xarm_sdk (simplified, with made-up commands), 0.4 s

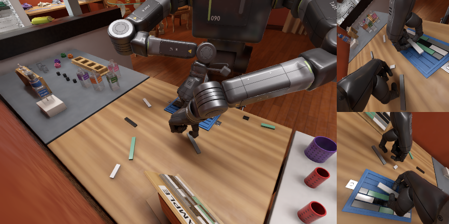R 311 -39 34, -17 6 -98, 90 -39 -18, 3, tips 18 33 107, 19 58 108, 7 45 65, -10 42 58, -21 41 53. L 448 -10 34, 3 10 -99, 33 94 10, 10, tips 17 -29 107, 17 -65 108, 6 -43 74, -10 -40 66, -21 -40 59. Base. Camera 809 127 490, -64 -37 -67, -45 89 -6
right.set_servo_cartesian([310.8, -39.3, 34.4, -169.6, 0.6, 66.7])
right.set_gripper_position(27)
right.move_thumb(17.8, 33.3, 106.5)
right.move_index(18.9, 57.8, 107.8)
right.move_middle(6.6, 44.8, 65.0)
right.move_ring(-9.6, 41.8, 57.8)
right.move_little(-21.3, 40.8, 52.5)
left.set_servo_cartesian([448.2, -10.0, 34.1, 174.1, -0.2, 160.4])
left.set_gripper_position(87)
left.move_thumb(17.1, -29.3, 106.8)
left.move_index(17.4, -65.1, 107.8)
left.move_middle(6.3, -43.2, 74.0)
left.move_ring(-9.5, -40.2, 66.2)
left.move_little(-21.2, -39.5, 59.2)
base.move(0.0, 0.0, 0.0)

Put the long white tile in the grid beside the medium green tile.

right.set_servo_cartesian([316.7, -5.9, 27.7, -168.3, 0.4, 76.8])
right.set_gripper_position(4)
right.move_thumb(18.1, 36.9, 104.5)
right.move_index(19.4, 54.2, 106.1)
right.move_middle(6.6, 44.3, 65.4)
right.move_ring(-10.1, 41.6, 57.9)
right.move_little(-20.7, 39.9, 53.2)
left.set_servo_cartesian([428.4, -65.0, 23.0, 172.5, 0.0, 140.9])
left.move_thumb(17.0, -29.5, 106.8)
left.move_index(17.3, -64.7, 107.6)
left.move_middle(6.2, -43.3, 74.2)
left.move_ring(-9.5, -40.2, 66.4)
left.move_little(-21.0, -39.5, 59.3)
base.move(-0.1, -0.1, 0.0)
